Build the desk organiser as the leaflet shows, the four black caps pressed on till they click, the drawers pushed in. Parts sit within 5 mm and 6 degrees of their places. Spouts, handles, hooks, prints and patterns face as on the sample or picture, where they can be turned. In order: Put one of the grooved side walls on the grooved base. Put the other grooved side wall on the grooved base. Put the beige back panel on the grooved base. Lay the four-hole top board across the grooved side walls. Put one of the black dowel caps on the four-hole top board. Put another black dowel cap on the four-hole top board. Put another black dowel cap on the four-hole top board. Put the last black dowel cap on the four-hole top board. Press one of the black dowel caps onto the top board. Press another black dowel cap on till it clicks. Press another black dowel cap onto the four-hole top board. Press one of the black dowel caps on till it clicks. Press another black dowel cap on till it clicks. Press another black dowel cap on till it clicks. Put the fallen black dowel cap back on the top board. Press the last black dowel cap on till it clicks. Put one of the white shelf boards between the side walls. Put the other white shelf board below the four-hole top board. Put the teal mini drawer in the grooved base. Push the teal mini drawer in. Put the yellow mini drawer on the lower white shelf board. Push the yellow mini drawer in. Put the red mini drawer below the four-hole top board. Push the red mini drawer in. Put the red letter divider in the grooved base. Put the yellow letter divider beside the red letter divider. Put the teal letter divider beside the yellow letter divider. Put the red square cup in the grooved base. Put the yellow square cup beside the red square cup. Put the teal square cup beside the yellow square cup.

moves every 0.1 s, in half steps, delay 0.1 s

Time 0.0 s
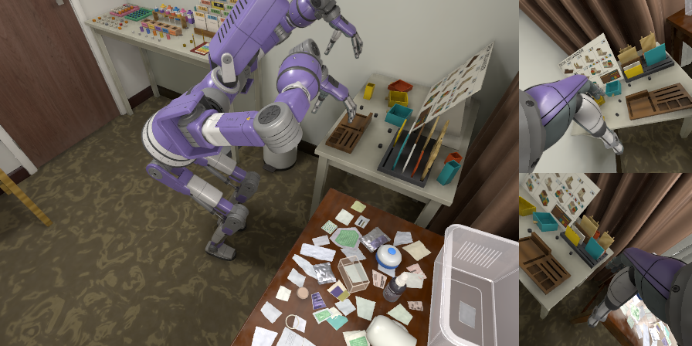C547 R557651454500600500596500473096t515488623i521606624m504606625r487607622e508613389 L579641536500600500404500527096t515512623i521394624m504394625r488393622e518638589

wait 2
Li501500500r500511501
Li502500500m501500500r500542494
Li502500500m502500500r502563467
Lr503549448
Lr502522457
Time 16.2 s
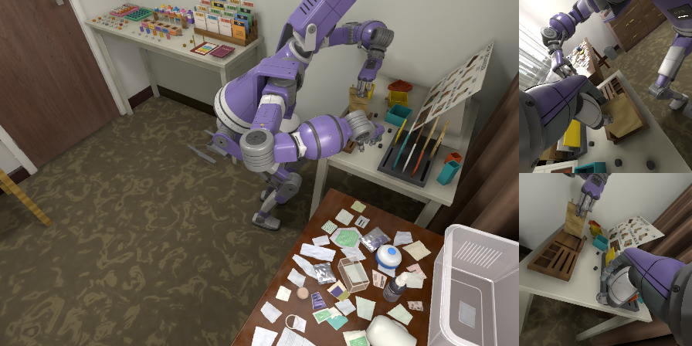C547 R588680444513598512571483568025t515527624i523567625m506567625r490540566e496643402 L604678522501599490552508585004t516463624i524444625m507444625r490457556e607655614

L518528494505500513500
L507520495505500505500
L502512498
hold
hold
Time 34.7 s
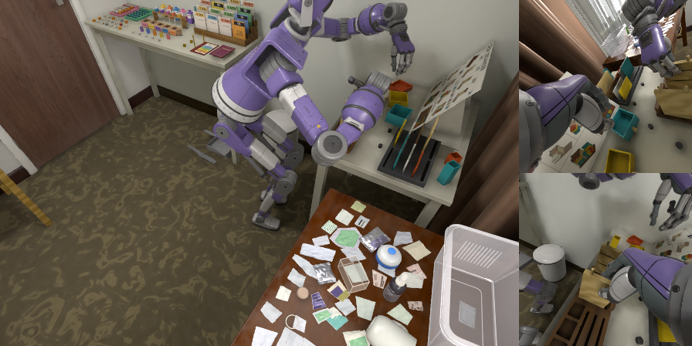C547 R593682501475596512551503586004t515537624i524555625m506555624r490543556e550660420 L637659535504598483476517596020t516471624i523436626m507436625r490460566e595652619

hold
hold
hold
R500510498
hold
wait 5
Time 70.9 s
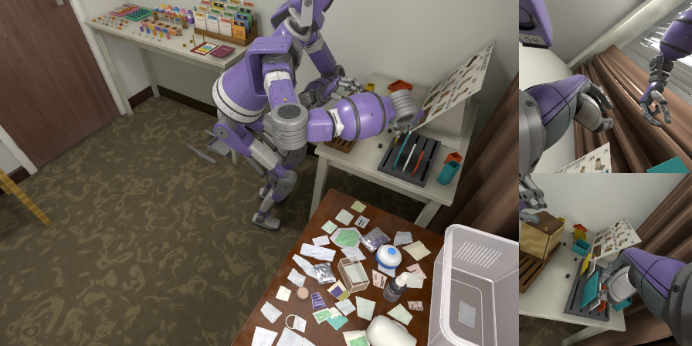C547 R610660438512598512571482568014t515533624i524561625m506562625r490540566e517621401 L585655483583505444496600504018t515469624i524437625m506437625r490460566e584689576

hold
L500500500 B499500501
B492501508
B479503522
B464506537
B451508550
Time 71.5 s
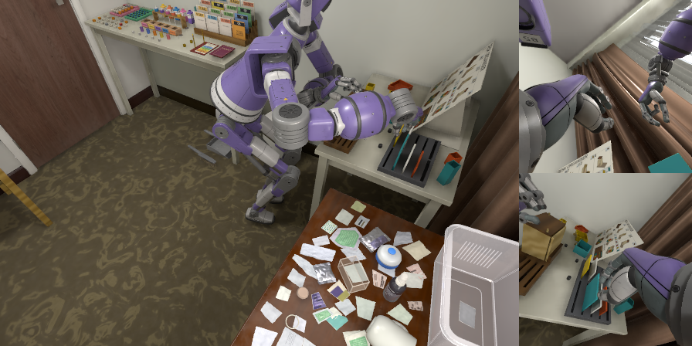C547 R610660442512598513569482570014t515533624i524561625m506562625r490540566e517621402 L584655487584506446495600504018t515469624i524437625m506437625r490460566e579689579

B443508558
B440508561
B442508560
B449507553
B459506542
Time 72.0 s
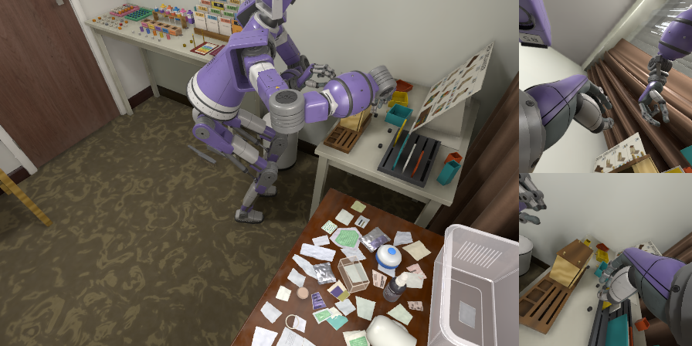C547 R598660476509598515553482583014t515533624i524561625m506562625r490540566e516621418 L563655514593506464495600503018t515469624i524437625m506437625r490460566e541689604

B474504528
B490501511
hold
hold
hold
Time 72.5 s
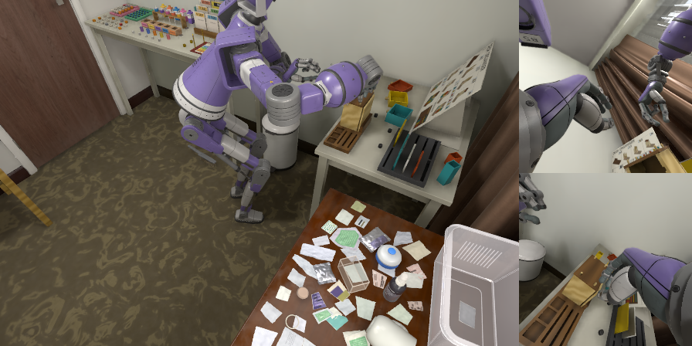C547 R591660489508598516546483587014t515533624i524561625m506562625r490540566e514621424 L553655524596506472495600503018t515469624i524437625m506437625r490460566e523689612

hold
hold
hold
L542512503505500515500t500503500i500497500m500497500
L582526507508498528500e517484518
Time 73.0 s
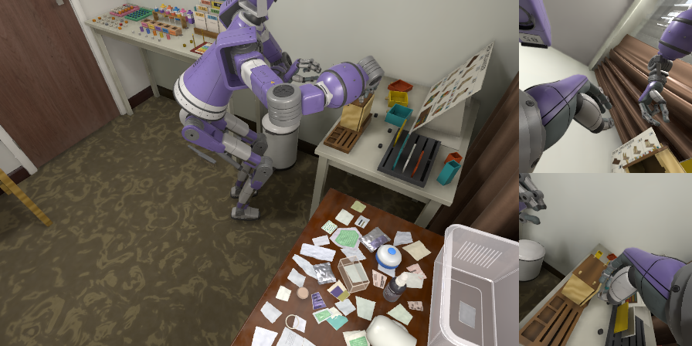C547 R592660489508598516546482587014t515533624i524561625m506562625r490540566e515621424 L554655524596506472495600503018t515469624i524437625m506437625r490460566e524689611

L594534518509498535500e521476527
L590536529510498539500e519474537
L582534538510498539500e516472542
L577532541508498539500e516470540
L573528542508496539500e517468536
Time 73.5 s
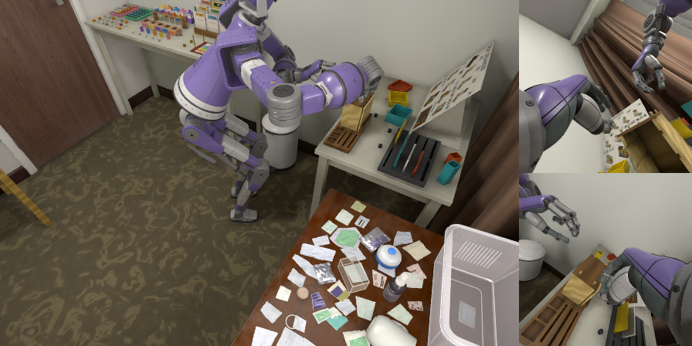C547 R592660489508598516546482587014t515533624i524561625m506562625r490540566e514621424 L576664529590536475465593510023t515472624i524434625m506434625r490460566e528683619

L571524541508496539500e520464533
L566522538507496536500e521464527
L562524536507496536500e524464521
L560524533506494538500e525464516
L557524530506494538500
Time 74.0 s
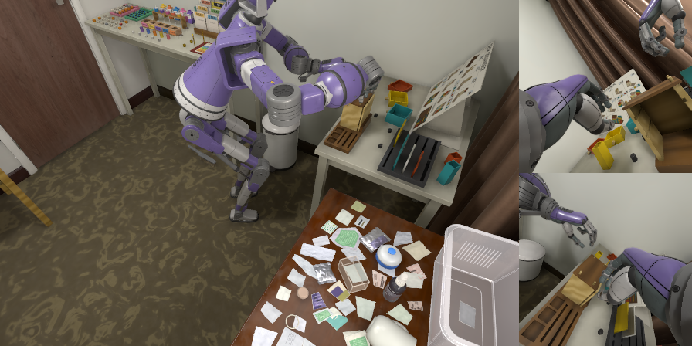C547 R592660489508598516546482587014t515533624i524561625m506562625r490540566e514621424 L593672540573565481436576514024t515472624i524434625m506434625r490460566e533674627

L552526527506496538500
L552530525506496538500
L549532519507494536500
L547536512507494536500
L540540502507494536500e532478472
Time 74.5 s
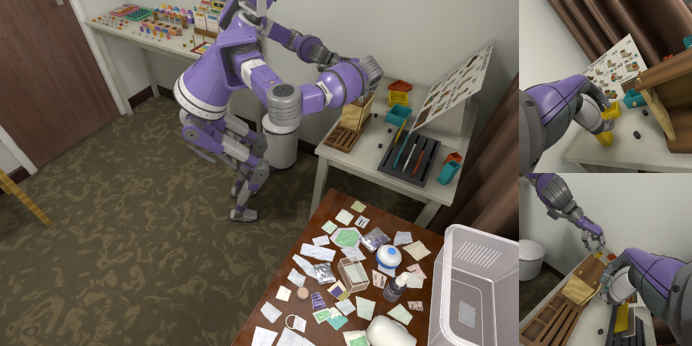C547 R592660489508598516546482587014t515533624i524561625m506562625r490540566e514621424 L606681547547587489414549514024t515472624i524434625m506434625r490460566e540666627

L536546495506494538500e534480462
L526548485506494538500e530486453
L517548477507492536500e528490445
L508544471507492534500
L504542470508494532500
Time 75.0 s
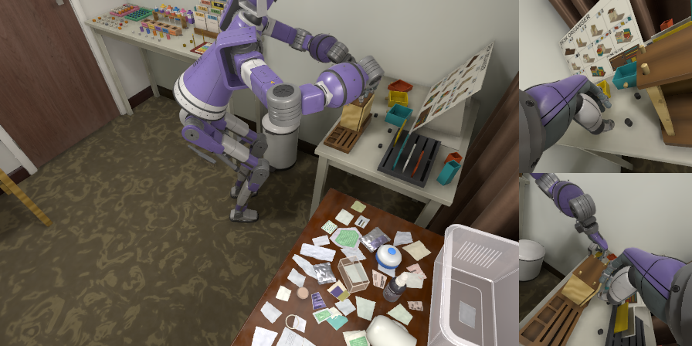C547 R592660489508598516546482587014t515533624i524561625m506562625r490540566e514621424 L613693545516599496402516511024t515472624i524434625m506434625r490460566e548662617

L500524480504498521500
L500508492
hold
hold
hold
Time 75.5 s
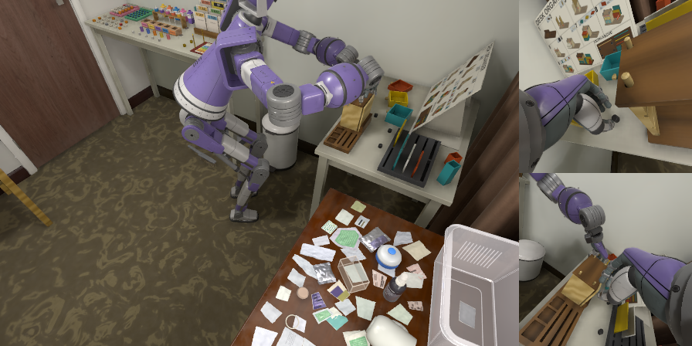C547 R592660489508598516546482587014t515533624i524561625m506562625r490540566e514621424 L613699541500600500400500509024t515472624i524434625m506434625r490460566e551661608

hold
L500512498502500500500
L501524496
L501532496
L500530498t500498500i500502500m500503500
L500522500t500496500i500504500m500505500
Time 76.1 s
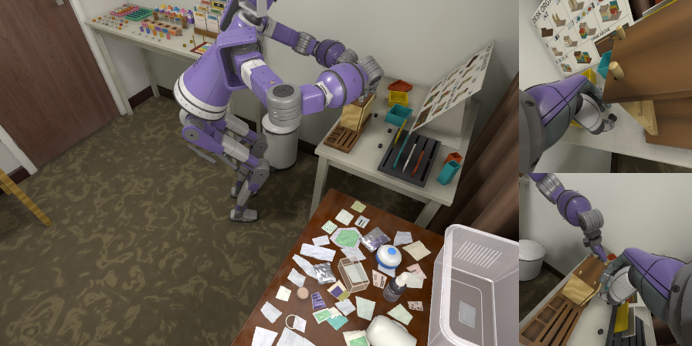C547 R592660489508598516546482587014t515533624i524561625m506562625r490540566e514621424 L613703540500600500400500509024t515472624i524434625m506434625r490460566e550663607

L500514500m500505500
L500508500t500496500i500504500m500505500
Li500504500m500505500
Lt500497500i500504500m500505500
Lt500497500i500504500m500505500
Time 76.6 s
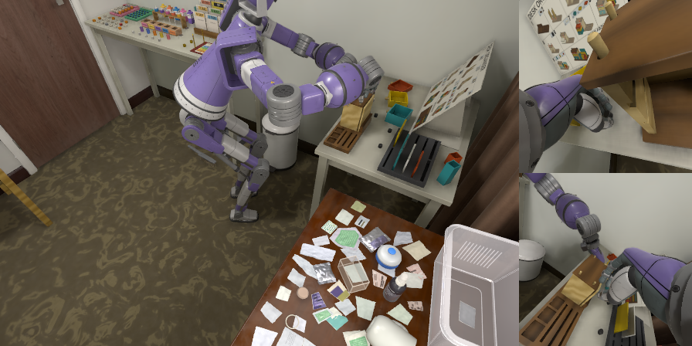C547 R592660489508598516546482587014t515533624i524561625m506562625r490540566e514621424 L613707540500600500400500509012t515467624i524440625m506441625r490460566e549664607

L500492500t500501500i500504500m500500499
L500484500m500499499
L500472500t501494498i499501499m500504498r500500499
L500468500t501487497i499502499m500507498r500500497
L502476500t501490498i499501499m500505499
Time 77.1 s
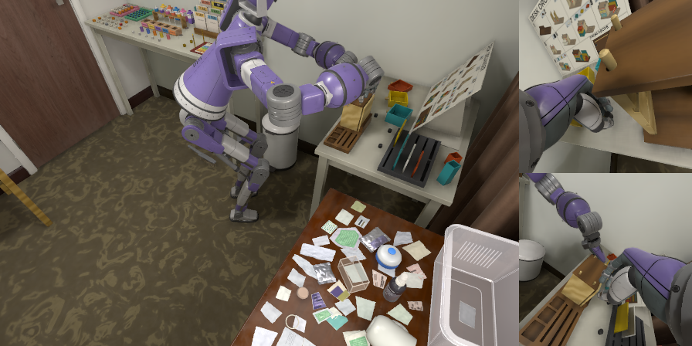C547 R592660489508598516546482587014t515533624i524561625m506562625r490540566e514621424 L613703540500600500400500509010t515468624i524443625m506443625r490460566e550663607

Lt501491498i499504499r500500497
Lt501491497i499505498m499506497r500500497
hold
Lt500491497r500500497
Li499504499
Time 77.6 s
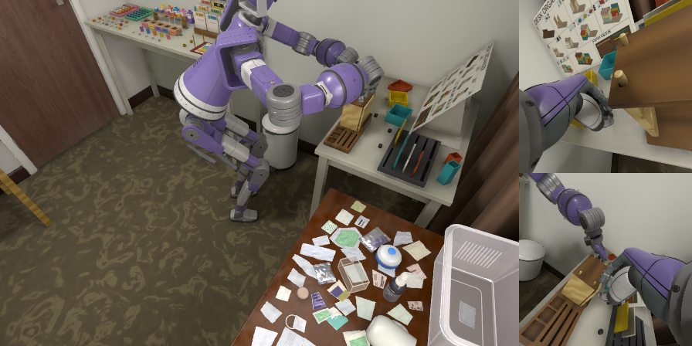C547 R592660489508598516546482587014t515533624i524561625m506562625r490540566e514621424 L613700540500600500400500509008t515466624i524443625m506444625r490460561e550662607

L498492500m500505498r500499497
L499458496498508500500e511478508
L500418492496516497500e518460514
L499400484497524495500t500490497r500499498e519454508
L500400471496532497500e521452498
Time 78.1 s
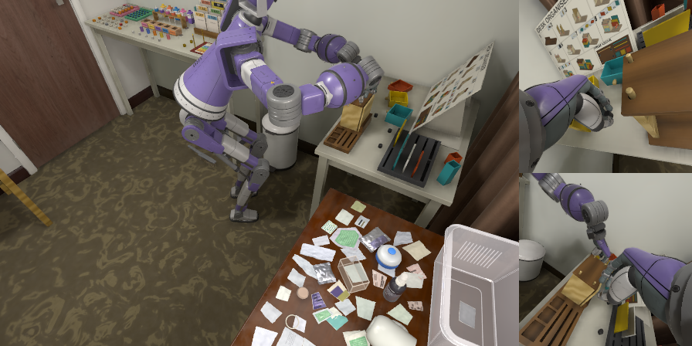C547 R592660489508598516546482587014t515533624i524561625m506562625r490540566e514621424 L613692539501600499401501514008t515466624i524442625m506444625r490459557e552658609

L498404459498534500500
L494410450502532500500
L488420438506532501500
L484436429507532504500
L485476444505524503500
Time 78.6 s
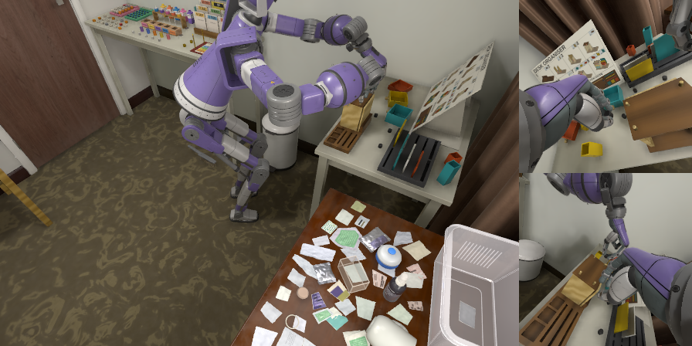C547 R592660489508598516546482587014t515533624i524561625m506562625r490540566e514621424 L613669530502600498408502539008t515466624i524442625m506444625r490458556e558645603

L489514465504514501500
L493526484502506500500i499505498m499507497r500499500
L497514493
L500506498500502500500
hold
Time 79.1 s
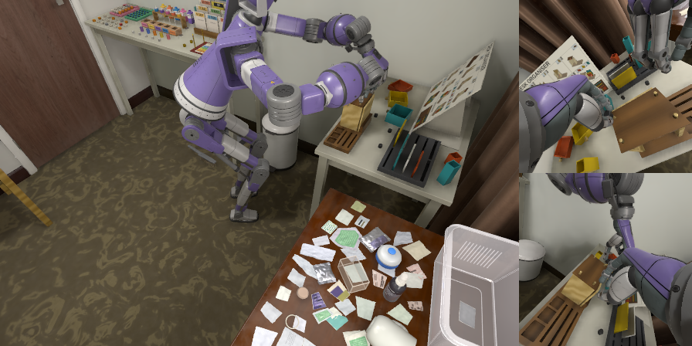C547 R592660489508598516546482587014t515533624i524561625m506562625r490540566e514621424 L609667519500600502415499553008t515466624i524443625m506444625r490457556e559643596

hold
Lt500491498i499504499m500505498
hold
hold
hold
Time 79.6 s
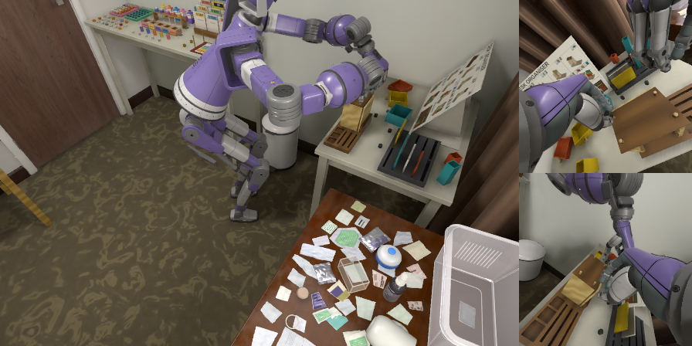C547 R592660489508598516546482587014t515533624i524561625m506562625r490540566e514621424 L610667519500600502416499554008t515466624i524443625m506444625r490457556e559643596

L498502500498500500500
L498508500
L500514500
L500514500
L500512500
L500508500
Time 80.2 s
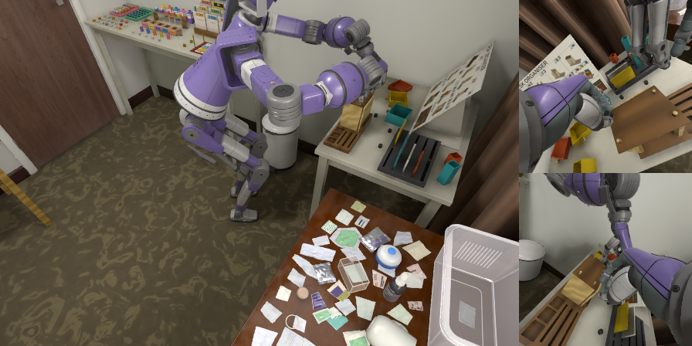C547 R592660489508598516546482587014t515533624i524561625m506562625r490540566e514621424 L609669519500600502416499554008t515466624i524443625m506444625r490457556e559645596

hold
hold
hold
Lt500495499i500502500m500503499
Lt499500500i500501500m500501500
Lt500501500i500499500m500499500
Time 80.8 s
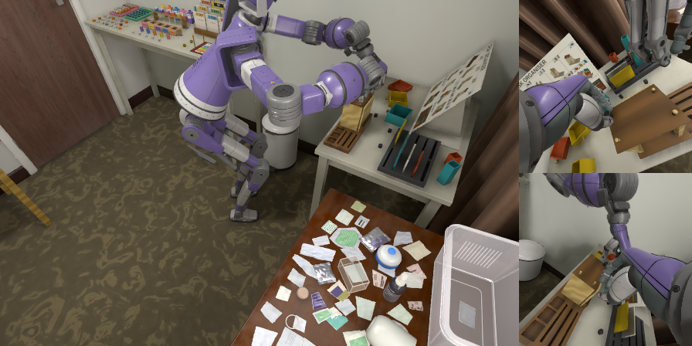C547 R592660489508598516546482587014t515533624i524561625m506562625r490540566e514621424 L609670519500600502416499554008t515466625i524442626m506444626r490457556e558645597

Lt500501500i500498500m500498500
Lt500502500i500497500m500498500
Lt500503500i500497500m500497500
Lt500503500i500497500m500497500
Lt500501500m500496500r500502504
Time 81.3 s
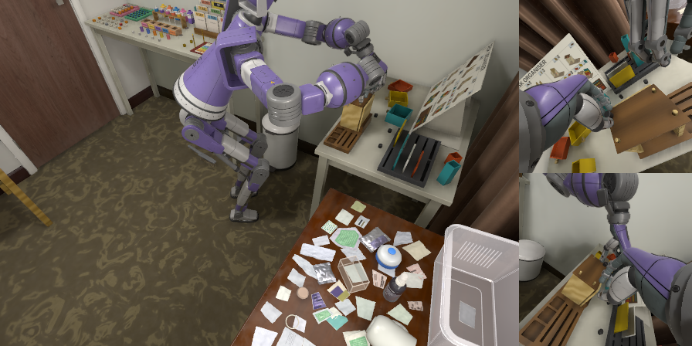C547 R592660489508598516546482587014t515533624i524561625m506562625r490540566e514621424 L609670519500600502416499554013t514469625i524440626m506442626r490457556e558645597

Li500498500r500503506
Lt501499500r500502508
L506482501t501502500i500496500m501496500
L516450503r500500504
L535454509501504496500e509462496
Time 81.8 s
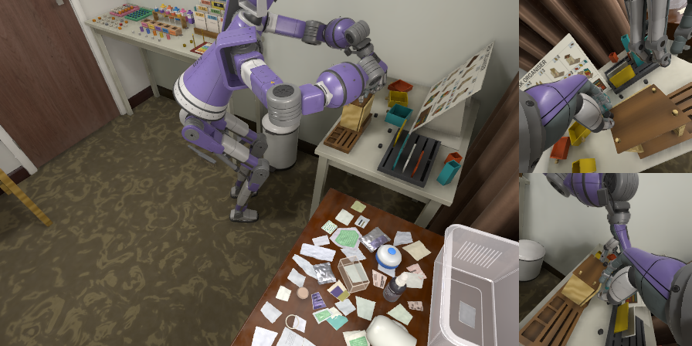C547 R592660489508598516546482587014t515533624i524561625m506562625r490540566e514621424 L610669519500600502416499554020t515471625i524436626m506436626r490460564e559645596

L558496514500510490500
L568546518497516485500
L552580517495520485500
L531598517493524486500
L516604513489526492500
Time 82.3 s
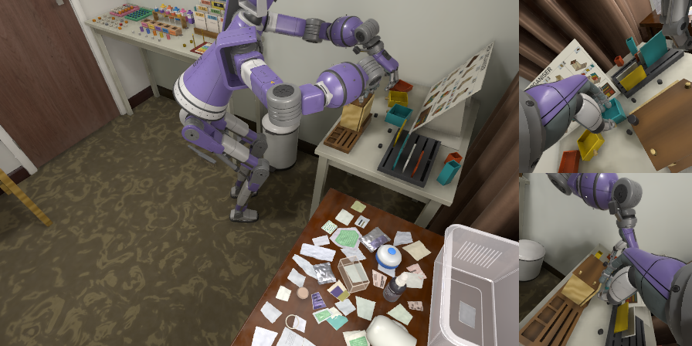C547 R592660489508598516546482587014t515533624i524561625m506562625r490540566e514621424 L623672522509600500422507562024t515473625i524433626m507434626r490460566e559644597

L510604510487528495500
L507604508486528499500
L503582507489522502500
L502538502496512501500
L500508500e502498502
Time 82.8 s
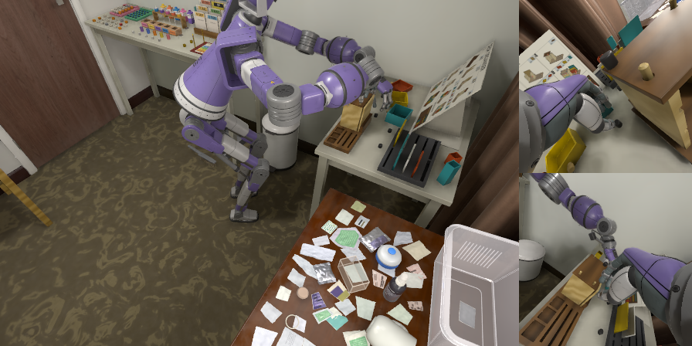C547 R592660489508598516546482587014t515533624i524561625m506562625r490540566e514621424 L626698525511599487439517578024t515473625i524433626m507434626r490460566e553658601

Le503494505
L500500502
hold
hold
L500512500
L498524502
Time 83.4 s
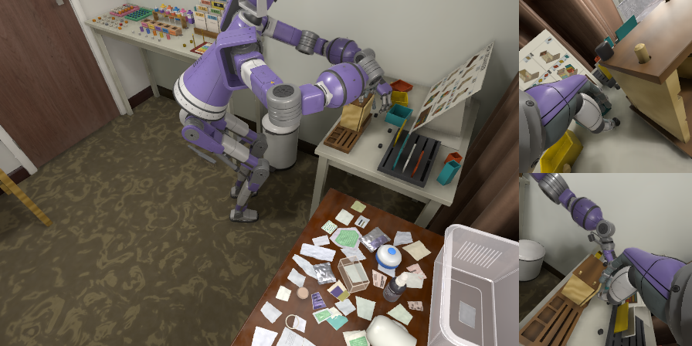C547 R592660489508598516546482587014t515533624i524561625m506562625r490540566e514621424 L626699525510599487441517579024t515473625i524433626m507434626r490460566e553658601

L498532502
L500530500t500495500i500504500m500504500
L500522500t500493500i500506500m500506500
L500514500498500500500t500493500i500506500m500506500
Lt500494499i500507499m500507499
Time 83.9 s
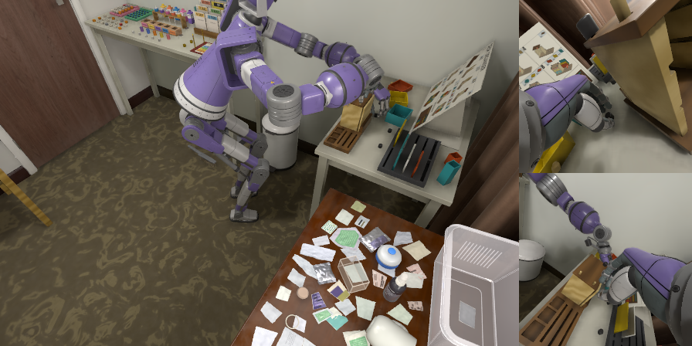C547 R592660489508598516546482587014t515533624i524561625m506562625r490540566e514621424 L625706525510599487441517579017t515469625i524437626m507437626r490460566e552661600

L500506500t500494499i500506499m500507499
Lt500499500i500504500m500501500
L500504500t500494498i499502499m499503498
L500498500t501488496i498504498m499505497r500500497
L500488500t502484494i498506497m499508496
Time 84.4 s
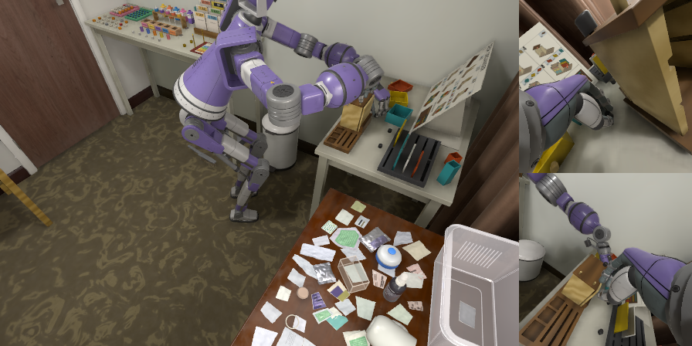C547 R591660489508598516546482587014t515533624i524561625m506562625r490540566e514621424 L625706525510598486441518578010t515466625i524442626m507441626r490460566e552661600

L500474500m500507497r500500497
L500468502t501486495r500500497
L500476500
Lr500500497
hold
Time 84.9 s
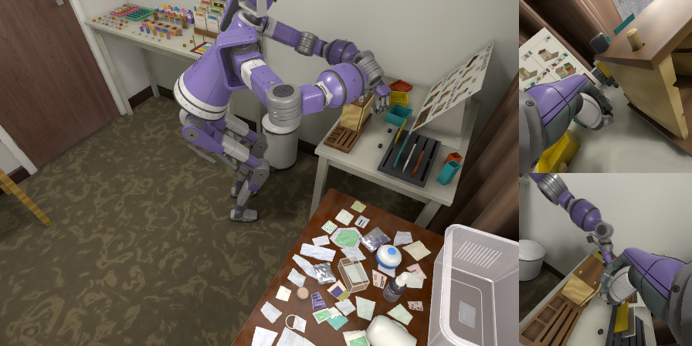C547 R592660489508598516546482587014t515533624i524561625m506562625r490540566e514621424 L625701525511598486441518578007t516464624i524442625m506442625r490460561e553659601

L500500500r500499497
hold
hold
L496458499500488500500t500487496r500499499
L492416500498478498500
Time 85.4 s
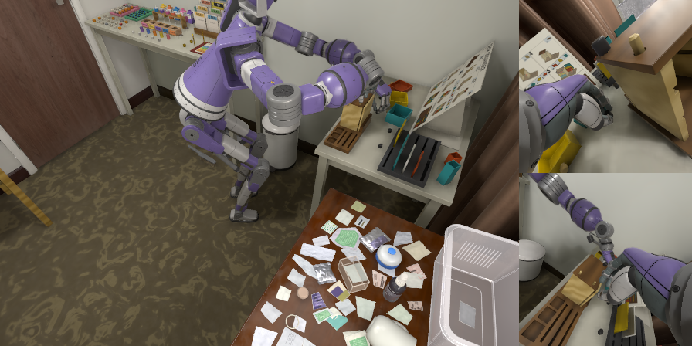C547 R592660489508598516546482587014t515533624i524561625m506562625r490540566e514621424 L625700525510598486441518578007t516464624i524442625m506442625r490459557e553659601

L487394501498474498500
L483400505500476498500r500499499e512466519
L472404504500478498500e513462517
L464406507502480498500
L449416508502482500500
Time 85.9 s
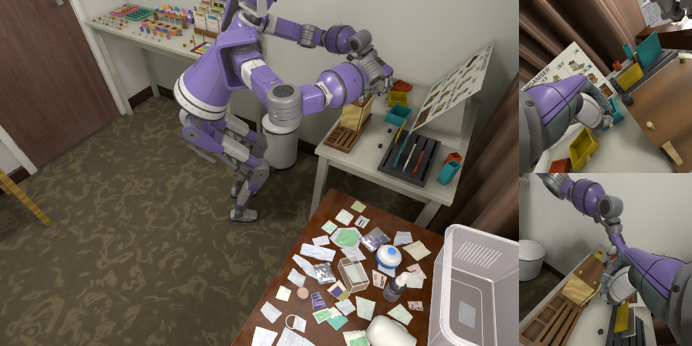C547 R592660489508598516546482587014t515533624i524561625m506562625r490540566e514621424 L621676526515598488426519565007t515464624i524442625m506442625r490457556e555652607

L435428507504484503500
L420454502505488503500
L413478494506490501500
L434514492504494503500
L466540495
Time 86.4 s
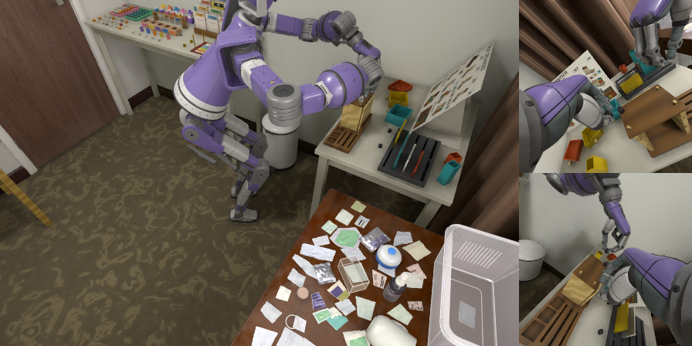C547 R592660489508598516546482587014t515533624i524561625m506562625r490540566e514621424 L604661527517598493418517554007t515464624i524442625m506442625r490457556e556648609

L488538498502500502500
L496522499
hold
hold
hold
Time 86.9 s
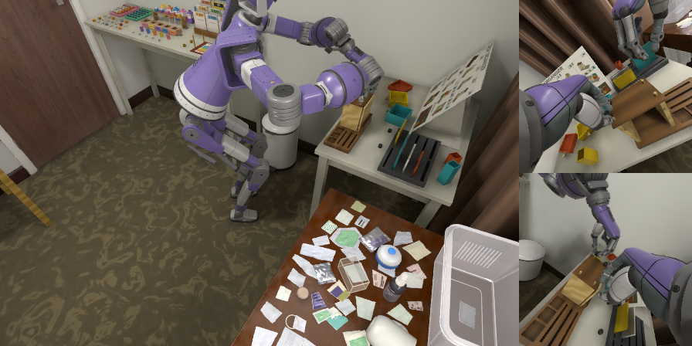C547 R592660489508598516546482587014t515533624i524561625m506562625r490540566e514621424 L599667526516599494417516554007t515464624i524442625m506442625r490457556e554652610

L500502500501500504500
L498506500503502507500
L498510500
L500514500e499500504
L500514500
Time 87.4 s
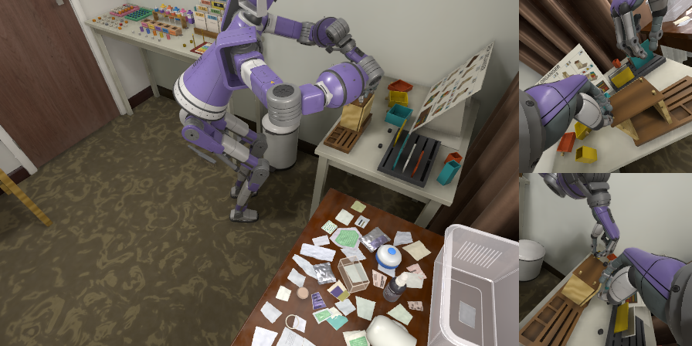C547 R592660489508598516546482587014t515533624i524561625m506562625r490540566e514621424 L599668526512599495417513555007t515464624i524442625m506442625r490457556e554652609

L500512500
L500508500
hold
hold
R540522506495502503500t500494500i500505500m500505500 Lt500493498i499503499m500504498
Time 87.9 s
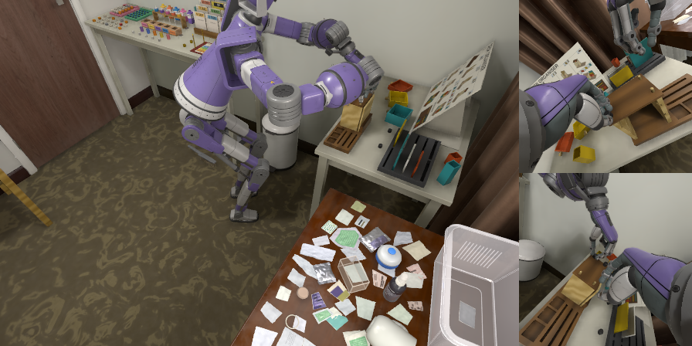C547 R592660489508598516546482587014t515533624i524561625m506562625r490540566e514621424 L599670526513599495417513555007t515464624i524442625m506442625r490457556e554652610

R579544514491506504500 Lt501500500i500501500m500501500
R595562524489506506500t500496500 Lt500501500i500499500m500499500
R588570527489506506500 Lt500501500i500498500m500498500
R578576527489504504500e576512555 Lt500502500i500497500m500498500
R574582526491504502500 Lt500502500i500497500m500497500
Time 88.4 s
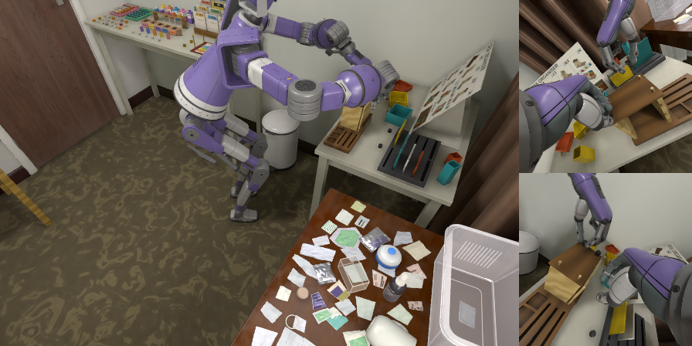C547 R606669492504599510549489587024t515528624i524566625m506566625r490540566e531623433 L599670526513599495417513555011t515466625i524441625m507440626r490457556e554652610

R573584523491504502500 Lt500503500i500497500m500497500
R572586519491502502500 L500496500i500499500r500501502
R575582512493500503500 L500480500i500499500r500501505
R573576505496500501500 L499464504500500498500r500501505
R547548502 L494462529502506492500r500501506
